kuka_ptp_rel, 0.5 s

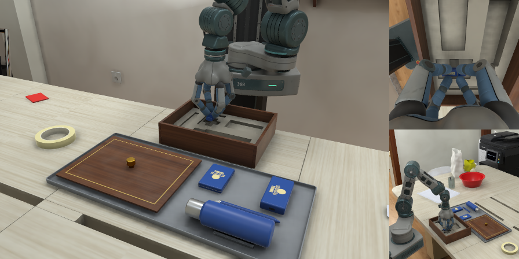R joints -40 87 11 132 0 37 18, 382 -104 68, 0 0 -100, 42 -91 0, 21, tips 0 -20 156, 20 0 155, 0 19 156, -19 0 155. Torso joints 534. Base. Camera 1268 -64 465, -88 -9 -46, -11 99 1

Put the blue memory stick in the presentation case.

PTP_REL {A1 0.20, A2 0.13, A3 0.89, A4 0.33, A5 -0.25, A6 -1.37, A7 -0.43}
GRIP(5.8)
